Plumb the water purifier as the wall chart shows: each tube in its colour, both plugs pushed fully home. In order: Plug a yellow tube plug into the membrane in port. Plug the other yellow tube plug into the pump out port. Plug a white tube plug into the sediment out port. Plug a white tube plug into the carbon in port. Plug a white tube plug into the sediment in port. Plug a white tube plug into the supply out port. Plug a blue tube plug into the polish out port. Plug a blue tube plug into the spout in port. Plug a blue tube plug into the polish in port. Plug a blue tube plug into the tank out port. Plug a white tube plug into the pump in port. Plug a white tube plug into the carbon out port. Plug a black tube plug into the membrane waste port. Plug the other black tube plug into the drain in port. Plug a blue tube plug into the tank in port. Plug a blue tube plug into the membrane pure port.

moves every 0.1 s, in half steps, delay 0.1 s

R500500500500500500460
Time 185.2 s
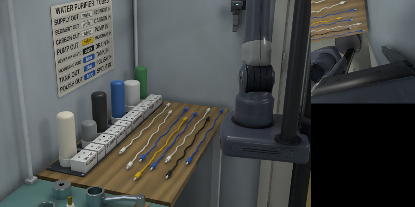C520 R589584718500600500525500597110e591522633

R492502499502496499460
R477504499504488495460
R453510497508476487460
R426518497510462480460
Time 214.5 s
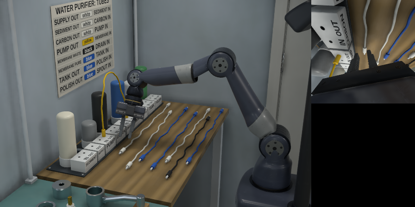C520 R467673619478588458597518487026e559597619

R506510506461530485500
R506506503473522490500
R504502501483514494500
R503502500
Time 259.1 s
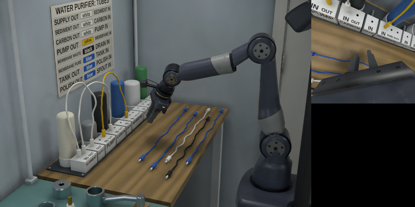C520 R492663645463589527481464592026e592582609

R565502615520472455500
R565502618520474455500
R564504617519474456500
R565504618517472455500
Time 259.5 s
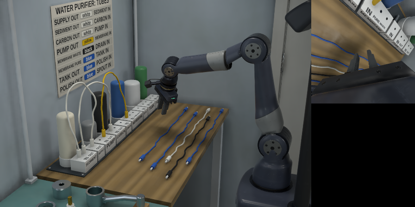C520 R506664670486593535451463579026e588583614

R567504617519472454500
R565506615520472455500
R564512614519474456500
R562522607519474456500
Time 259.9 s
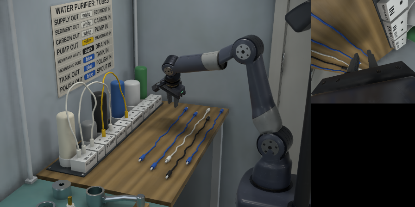C520 R519665695508588547425474561026e583586622

R556530594519472456500
R544534571519474459500
R531534551516478465500
R518528530512484475500
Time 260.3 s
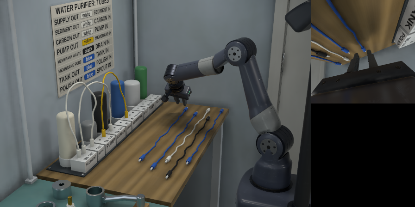C520 R530672713523576560410493543026e578590630

R511520514507490485500
R507510507504494493500
R504504504
hold
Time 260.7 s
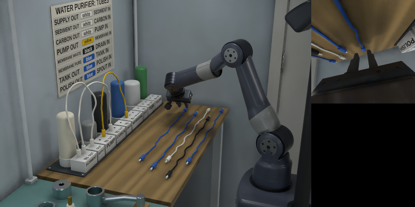C520 R532676716526571566407500536026e575592632

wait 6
R500500497
hold
hold
hold
R508510520
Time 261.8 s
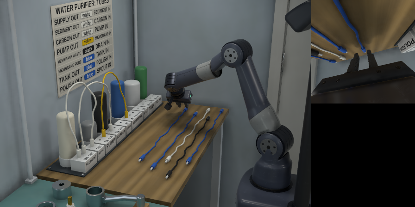C520 R532676716526571566407500537026e575592632

R515520538
R517530540
R514532531
R508522517
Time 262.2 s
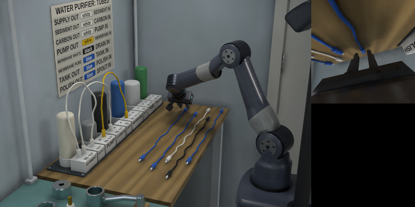C520 R533679722526571565407500537026e574594636

R504510507
hold
hold
R501500499500500500474
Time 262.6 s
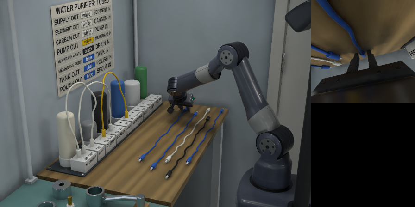C520 R535684725526571566407500537026e573595639

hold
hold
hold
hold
